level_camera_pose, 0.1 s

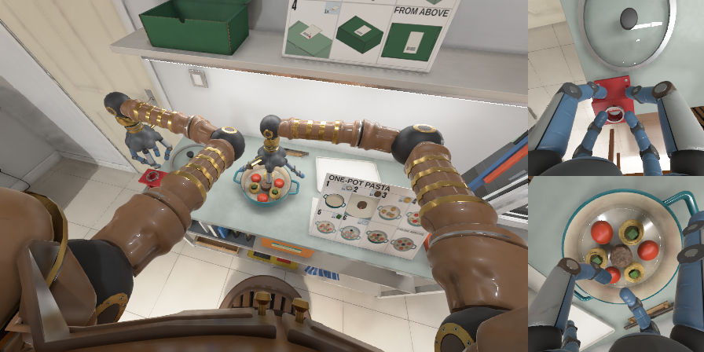R 34 707 515, 3 100 0, 14 -1 99, 27, tips 0 -24 163, 143 0 160, 0 23 163, -143 0 160. L -496 658 567, 0 100 -1, 93 0 36, 54, tips 0 37 179, 36 0 179, 0 -37 179, -36 0 179. Base. Camera 818, 0 81 58, 100 0 0
R508677379503600500514499599027t500500500i500500500m500500500r500500500 L376664392500600499593500536054t500500500i500500500m500500500r500500500 B500500500

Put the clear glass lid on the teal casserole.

R522677381503600499514500599027i504500496r497500497 L383667403500600500593500537054
